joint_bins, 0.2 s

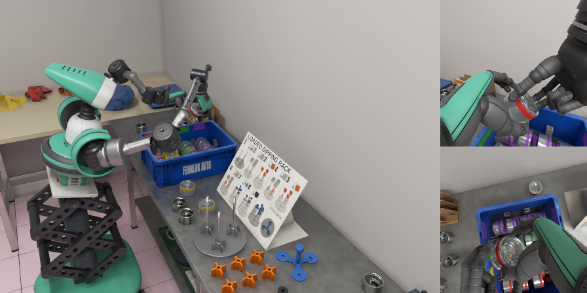R joints 122 30 -72 72 100 -100 95, 585 -67 278, -27 66 -70, 65 -41 -64, 60, tips 15 9 124, 23 84 126, 6 85 125, -10 43 56, -22 42 51. L joints 139 20 -97 110 53 -90 138, 569 -46 273, 61 -35 -71, -72 -61 -32, 74, tips 15 -2 125, 24 -91 126, 7 -91 126, -10 -40 66, -21 -39 60. Torso joints 144. Base. Camera -100 -1698 1059, 39 78 -49, 90 -44 1

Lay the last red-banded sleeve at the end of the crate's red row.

128 128 128 128 128 128 128 121 128 128 128 128 128 128 128 128 128 128 128 128 128 128 128 127 127 127 127 127 129 128 176 128 125 128 128 131 128 128 131 128 128 128 128 128 128 128 128 128 128 128
